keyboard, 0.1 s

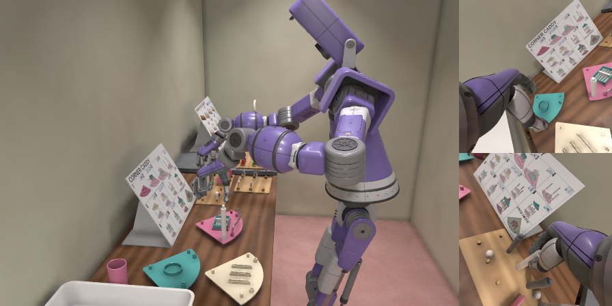R -114 669 1753, 0 100 0, -93 0 -38, 12, tips 14 32 125, 24 58 126, 6 61 126, -10 40 66. L -58 513 1112, 0 100 1, 93 0 -38, 70, tips 15 -4 124, 24 -89 125, 7 -89 125, -10 -40 66. Base. Camera 1566, 0 32 95, 100 1 0

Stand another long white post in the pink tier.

R> r1 x12 thumb 1 6 -2 index 0 -3 -1 middle 0 -1 -1
